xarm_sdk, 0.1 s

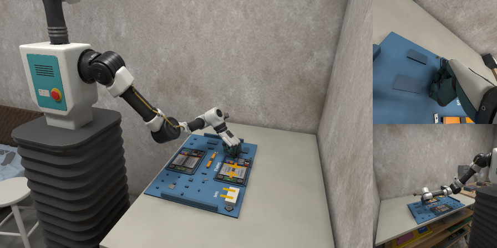R 384 -592 7, 0 0 -100, -26 -97 0, 3, tips 18 33 106, 18 58 108, 7 43 71, -10 41 63, -21 39 57. Base. Camera -761 -780 682, 86 32 -40, 36 -93 0
arm.set_servo_cartesian([384.4, -591.5, 6.5, 180.0, 0.2, -14.9])
arm.set_gripper_position(22)
arm.move_thumb(17.6, 33.2, 106.3)
arm.move_index(18.3, 57.9, 107.9)
arm.move_middle(6.7, 43.5, 71.3)
arm.move_ring(-9.6, 40.6, 63.3)
arm.move_little(-20.8, 39.1, 57.4)
base.move(0.0, 0.0, 0.0)

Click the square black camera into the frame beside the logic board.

arm.set_servo_cartesian([384.5, -591.6, 7.7, 180.0, 0.2, -14.9])
arm.set_gripper_position(0)
arm.move_thumb(18.6, 44.2, 101.3)
arm.move_index(20.3, 45.9, 101.9)
arm.move_middle(6.7, 43.5, 68.3)
arm.move_ring(-9.6, 40.6, 60.2)
arm.move_little(-20.3, 39.1, 55.6)
base.move(-0.1, 0.1, 0.0)
